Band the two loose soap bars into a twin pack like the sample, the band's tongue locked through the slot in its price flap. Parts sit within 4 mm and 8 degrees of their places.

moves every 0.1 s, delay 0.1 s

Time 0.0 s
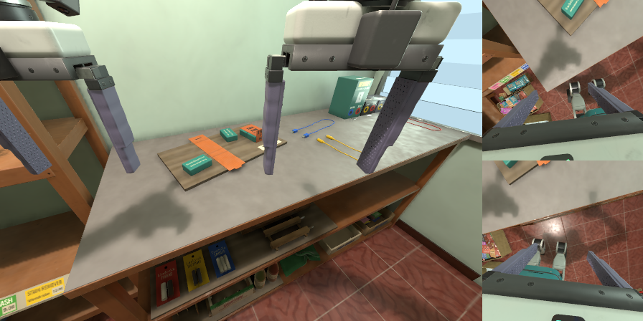C534 R527536298500600500600500500128e592481263 L441538304500600500600500500128e388487253

hold
B500500497
B500500489
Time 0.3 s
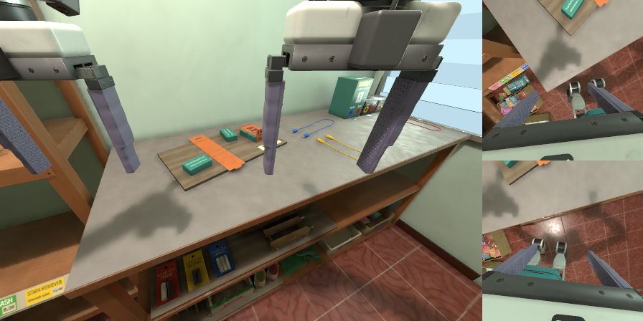C534 R527536298500600500600500500128e592481263 L441538304500600500600500500128e388487253

B500500477
L501500500 B500500465
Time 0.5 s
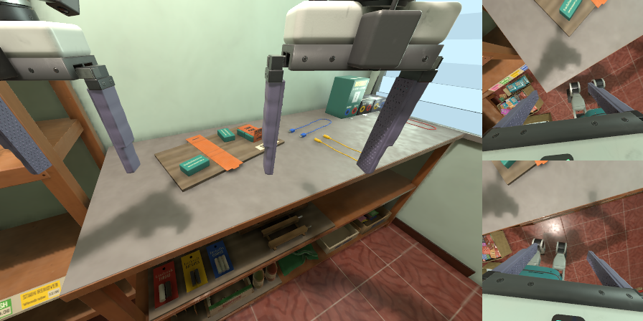C534 R527536298500600500600500500128e591481264 L441538304500600500600500500128e388487252

R501500500 B500500455
B500500447
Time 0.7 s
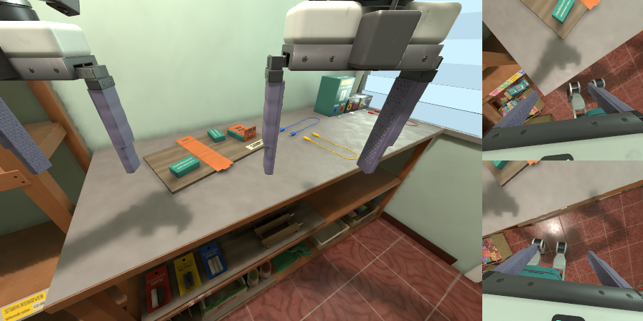C534 R527536298500600500600500500128e591481265 L441538304500600500600500500128e388487251

B500500439
L501500501 B500500432
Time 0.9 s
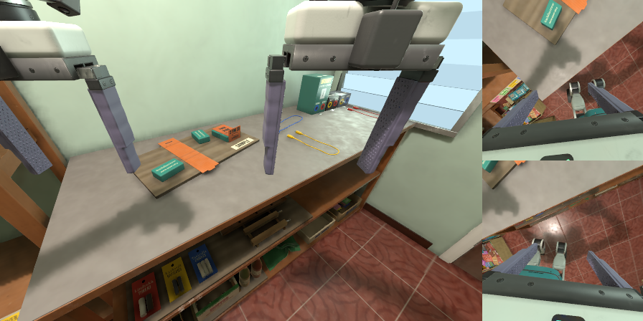C534 R527536298500600500600500500128e591481265 L441538304500600500600500500128e387487250

R501500500 B500500427
B500500424
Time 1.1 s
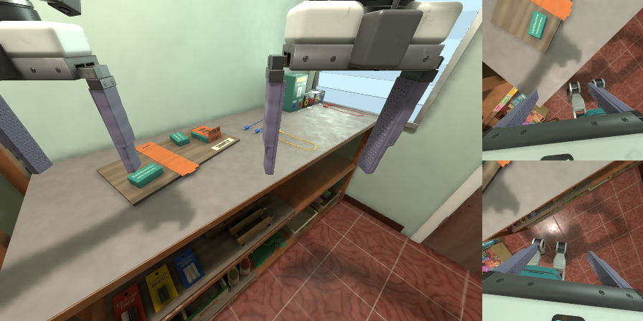C534 R527536298500600500600500500128e591481266 L441538304500600500600500500128e387487250

B500500423
R500500499 B500500423
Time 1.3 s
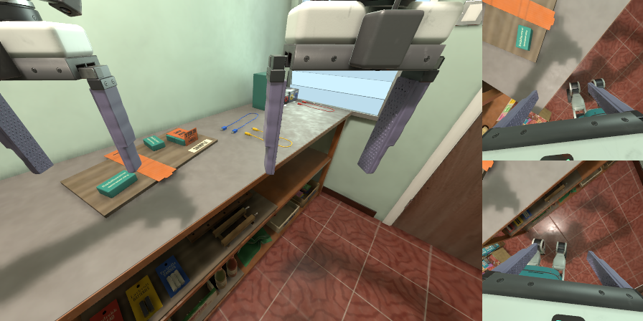C534 R527536298500600500600500500128e591482266 L441538304500600500600500500128e387487250

B500500426
B500500430
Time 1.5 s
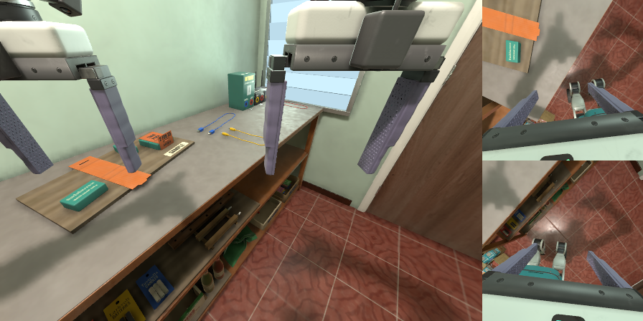C534 R527536298500600500600500500128e591482266 L441538304500600500600500500128e387487250

B500500435
B500500442
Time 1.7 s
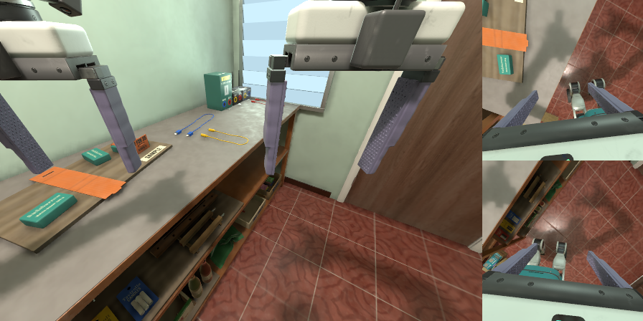C534 R527536298500600500600500500128e591482265 L441538304500600500600500500128e388487250

B500500450
R499500500 L499500499 B500500460
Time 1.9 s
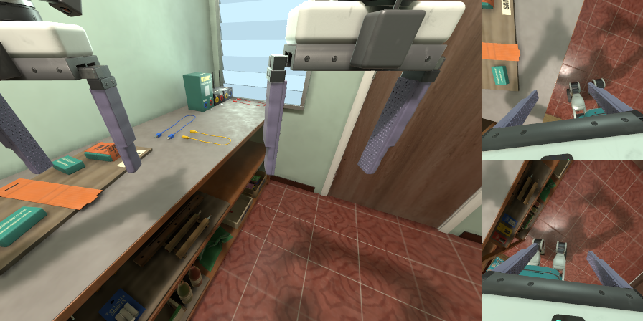C534 R527536298500600500600500500128e591482265 L441538304500600500600500500128e388487251

B500500470
B500500482
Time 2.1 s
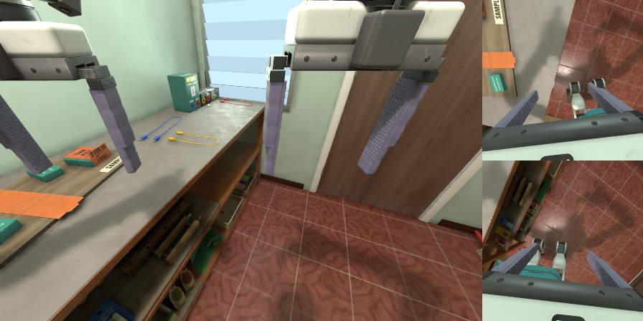C534 R527536298500600500600500500128e592482264 L441538304500600500600500500128e388487252

B501500493
R499500501 L499500500 B507500499
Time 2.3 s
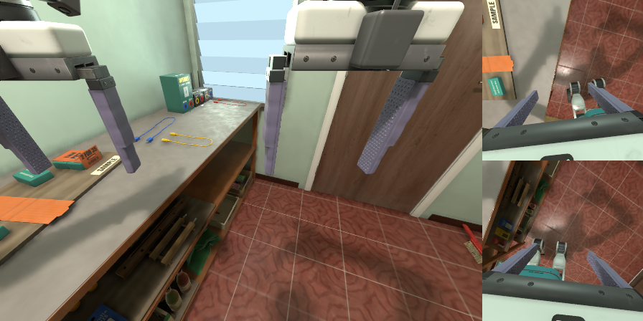C534 R527536298500600500600500500128e592482263 L441538304500600500600500500128e388487253

R499500501 B520500500
B534500500
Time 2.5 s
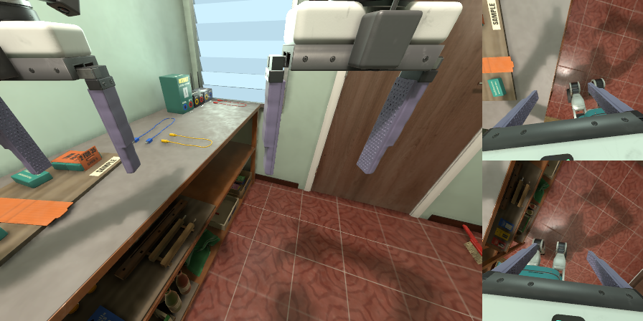C534 R527536299500600500600500500128e592482263 L441538304500600500600500500128e388487252

B546500499
B555500499
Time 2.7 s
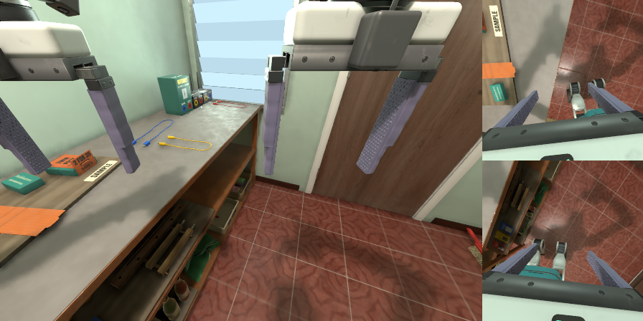C534 R527536298500600500600500500128e592482261 L441538304500600500600500500128e388487250

B560500499
B560500499
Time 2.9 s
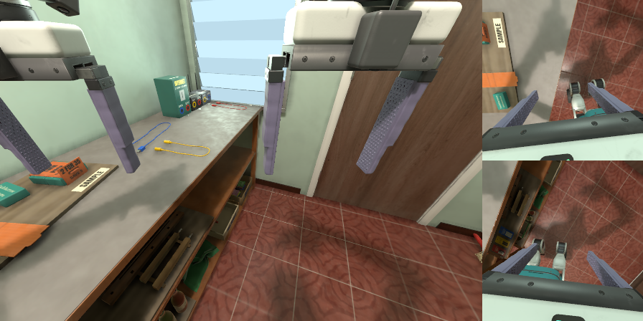C534 R527536298500600500600500500128e592482260 L441538304500600500600500500128e388487249

B557500499
B551500500
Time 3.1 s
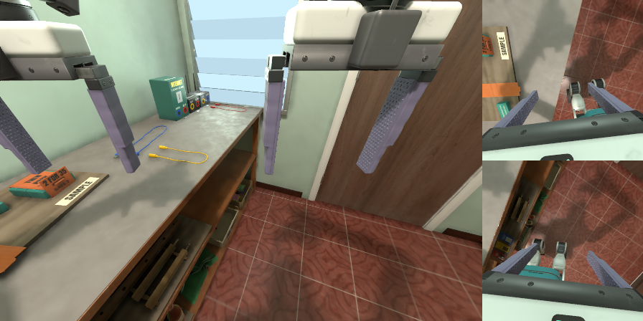C534 R527536298500600500600500500128e592481260 L441538304500600500600500500128e388487249

B542500500
B529500500
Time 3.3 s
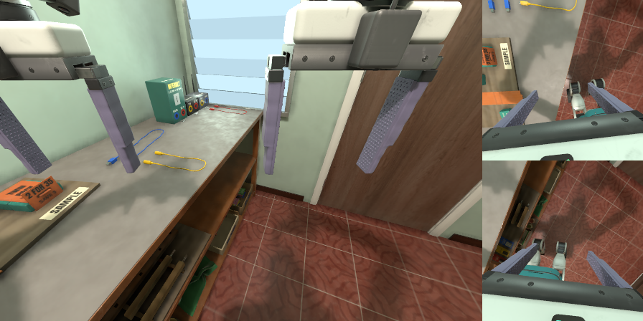C534 R527536298500600500600500500128e592481260 L441539304500600500600500500128e388487250

B515500500
B504500503
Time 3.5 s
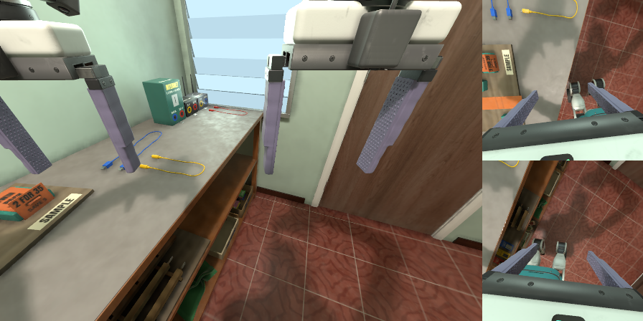C534 R527536298500600499600500500128e592481262 L441539304500600499600500500128e388487251

B500500512
B501500526
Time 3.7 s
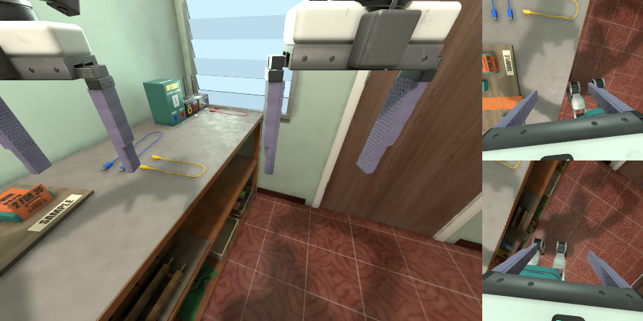C534 R527536298500600500600500500128e592482263 L441538304500600500600500500128e388487253

L499500500 B504500540
R499500501 B506500551
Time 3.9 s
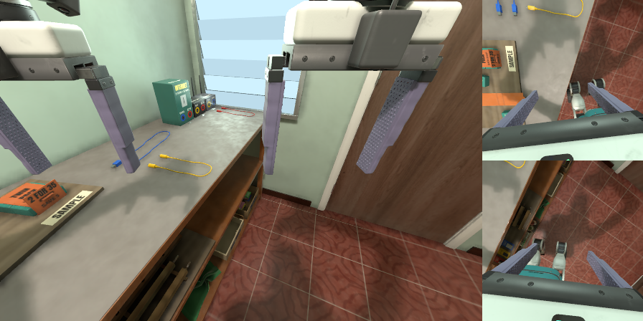C534 R527536298500600500600500500128e593482261 L441538304500600500600500500128e389487254

R499500500 L499500500 B507500561
B508500568
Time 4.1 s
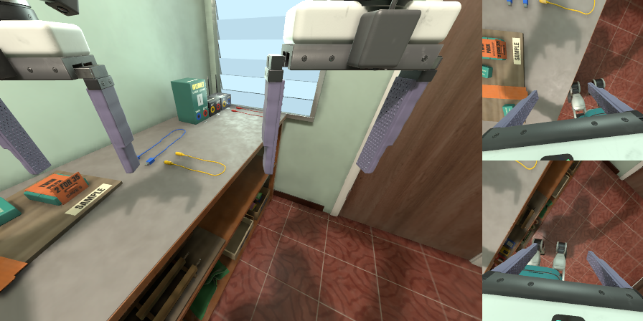C534 R527536299500600500600500500128e593481261 L441538304500600500600500500128e389487255

R499500500 L499500499 B508501572
B507501573
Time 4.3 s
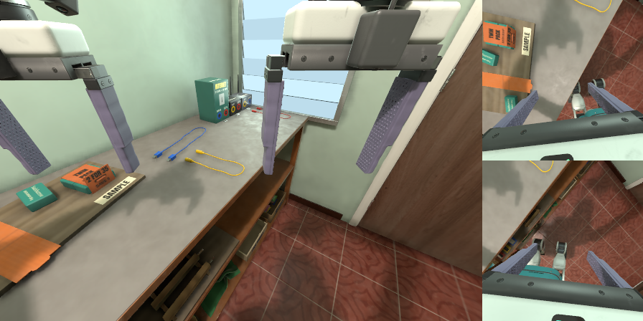C534 R527536298500600500600500500128e593481260 L441538304500600500600500500128e389487255

B507501571
L500500500 B507500567
